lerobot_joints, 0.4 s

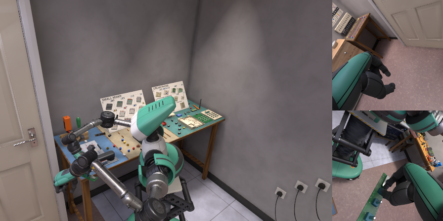R joints 111 17 -90 77 136 -91 -97, 446 48 126, 6 14 -99, -92 40 0, 0, tips 15 39 124, 16 55 126, 6 45 62, -10 43 56, -22 42 51. L joints 148 78 -99 107 97 -87 21, 473 336 289, 0 0 -100, -99 17 0, 8, tips 15 -30 124, 15 -63 125, 7 -44 74, -10 -40 66, -21 -39 60. Torso joints 191. Base. Camera 231 1084 1065, -18 -87 -45, -98 16 8
{"right_j1.pos": 110.9, "right_j2.pos": 16.6, "right_j3.pos": -90.4, "right_j4.pos": 76.6, "right_j5.pos": 136.3, "right_j6.pos": -90.5, "right_j7.pos": -97.4, "right_grip.pos": 0, "right_thumb_x.pos": 15.1, "right_thumb_y.pos": 39.0, "right_thumb_z.pos": 124.0, "right_index_x.pos": 16.1, "right_index_y.pos": 55.1, "right_index_z.pos": 125.6, "right_middle_x.pos": 6.4, "right_middle_y.pos": 45.2, "right_middle_z.pos": 62.4, "right_ring_x.pos": -10.4, "right_ring_y.pos": 43.2, "right_ring_z.pos": 56.1, "right_little_x.pos": -21.8, "right_little_y.pos": 41.7, "right_little_z.pos": 51.2, "left_j1.pos": 147.8, "left_j2.pos": 77.6, "left_j3.pos": -99.4, "left_j4.pos": 106.7, "left_j5.pos": 97.2, "left_j6.pos": -87.2, "left_j7.pos": 21.0, "left_grip.pos": 9, "left_thumb_x.pos": 15.0, "left_thumb_y.pos": -30.1, "left_thumb_z.pos": 124.4, "left_index_x.pos": 15.1, "left_index_y.pos": -63.4, "left_index_z.pos": 125.4, "left_middle_x.pos": 6.6, "left_middle_y.pos": -43.7, "left_middle_z.pos": 74.3, "left_ring_x.pos": -9.7, "left_ring_y.pos": -40.4, "left_ring_z.pos": 66.0, "left_little_x.pos": -21.3, "left_little_y.pos": -39.0, "left_little_z.pos": 59.5, "t1.pos": 190.5, "forward.pos": 0.0, "left.pos": 0.0, "turn_left.pos": 0.0}

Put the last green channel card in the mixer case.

{"right_j1.pos": 110.9, "right_j2.pos": 17.2, "right_j3.pos": -90.3, "right_j4.pos": 77.4, "right_j5.pos": 136.3, "right_j6.pos": -90.4, "right_j7.pos": -97.3, "right_grip.pos": 1, "right_thumb_x.pos": 15.7, "right_thumb_y.pos": 48.0, "right_thumb_z.pos": 121.0, "right_index_x.pos": 18.0, "right_index_y.pos": 45.9, "right_index_z.pos": 122.7, "right_middle_x.pos": 6.4, "right_middle_y.pos": 45.1, "right_middle_z.pos": 62.2, "right_ring_x.pos": -10.8, "right_ring_y.pos": 42.8, "right_ring_z.pos": 55.4, "right_little_x.pos": -21.2, "right_little_y.pos": 41.0, "right_little_z.pos": 51.0, "left_j1.pos": 148.0, "left_j2.pos": 77.5, "left_j3.pos": -99.2, "left_j4.pos": 107.1, "left_j5.pos": 97.2, "left_j6.pos": -87.4, "left_j7.pos": 21.4, "left_grip.pos": 9, "left_thumb_x.pos": 14.8, "left_thumb_y.pos": -30.2, "left_thumb_z.pos": 124.4, "left_index_x.pos": 15.8, "left_index_y.pos": -62.9, "left_index_z.pos": 125.4, "left_middle_x.pos": 6.5, "left_middle_y.pos": -43.7, "left_middle_z.pos": 74.4, "left_ring_x.pos": -9.8, "left_ring_y.pos": -40.3, "left_ring_z.pos": 65.2, "left_little_x.pos": -20.8, "left_little_y.pos": -39.1, "left_little_z.pos": 58.9, "t1.pos": 190.6, "forward.pos": -20.1, "left.pos": -21.0, "turn_left.pos": -2.8}
